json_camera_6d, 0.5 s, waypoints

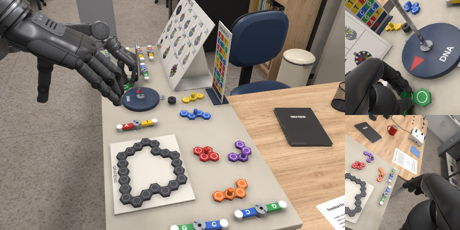R -150 -35 454, 0 77 64, 99 -8 10, 96, tips 15 -12 123, 21 106 124, 4 106 125, -13 107 122, -28 104 102. L -173 -143 1143, 0 77 64, -98 -14 17, 7, tips 15 -34 125, 24 -53 126, 6 -57 126, -10 -40 66, -21 -39 59. Base. Camera 647, 0 -77 -64
{"right": {"position": [-0.150, -0.035, 0.454], "rotation": [-0.128, -0.631, 0.765, 0.992, -0.080, 0.101], "gripper": 0.096, "thumb": [0.015, -0.012, 0.123], "index": [0.021, 0.106, 0.124], "middle": [0.004, 0.106, 0.125], "ring": [-0.013, 0.107, 0.122], "little": [-0.028, 0.104, 0.102]}, "left": {"position": [-0.173, -0.143, 1.143], "rotation": [-0.220, 0.623, -0.751, -0.976, -0.141, 0.168], "gripper": 0.007, "thumb": [0.015, -0.034, 0.125], "index": [0.024, -0.053, 0.126], "middle": [0.006, -0.057, 0.126], "ring": [-0.010, -0.040, 0.066], "little": [-0.021, -0.039, 0.059]}, "base": [0.000, 0.000, 0.000]}

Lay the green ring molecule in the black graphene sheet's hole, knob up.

{"right": {"position": [-0.150, -0.035, 0.455], "rotation": [-0.129, -0.631, 0.765, 0.992, -0.079, 0.101], "gripper": 0.096, "thumb": [0.015, -0.012, 0.123], "index": [0.021, 0.106, 0.124], "middle": [0.004, 0.106, 0.125], "ring": [-0.013, 0.107, 0.122], "little": [-0.028, 0.104, 0.102]}, "left": {"position": [-0.173, -0.167, 1.121], "rotation": [-0.220, 0.623, -0.751, -0.976, -0.142, 0.168], "gripper": 0.000, "thumb": [0.015, -0.039, 0.124], "index": [0.023, -0.054, 0.125], "middle": [0.006, -0.053, 0.124], "ring": [-0.010, -0.040, 0.062], "little": [-0.020, -0.040, 0.057]}, "base": [0.000, 0.000, 0.000]}
